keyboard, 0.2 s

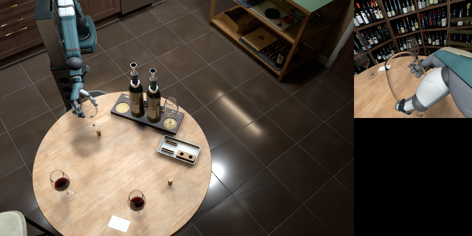R -372 1237 922, 67 57 -47, -57 -1 -82, 70, tips 15 7 125, 21 93 128, 4 91 125. Base. Camera 1451, 4 81 58, 100 -4 0

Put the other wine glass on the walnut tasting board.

> d30 f3 w38 q3 x15
